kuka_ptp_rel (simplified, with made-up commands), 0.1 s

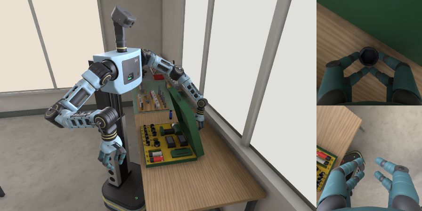R joints -33 51 40 119 62 -105 112, 301 -477 266, 0 0 -100, -34 -94 0, 24, tips 18 -20 131, 19 21 131, -19 20 131, -19 -20 131. L joints 63 29 -109 45 113 -53 -17, 502 247 33, -10 -22 -97, -91 42 0, 36, tips 19 25 131, 19 -27 131, -19 -8 126, -19 8 126. Torso joints 856. Base. Camera 708 -894 812, -38 81 -45, 91 42 -1

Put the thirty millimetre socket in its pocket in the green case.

R: PTP_REL {A1 -0.06, A2 -0.06, A3 0.08, A4 0.04, A5 -0.01, A6 -0.01, A7 -0.04}
R: GRIP(24.2)
L: PTP_REL {A1 1.81, A2 2.12, A3 -0.53, A4 3.87, A5 -0.87, A6 -0.20, A7 1.94}
L: GRIP(20.9)
L: SET_thumb({thumb_x 0.0, thumb_y -8.0, thumb_z -4.0})
L: SET_index({index_x 0.0, index_y 11.0, index_z -7.0})
L: SET_middle({middle_x 0.0, middle_y 10.6, middle_z -6.2})
L: SET_ring({ring_x 0.0, ring_y -10.8, ring_z -6.0})
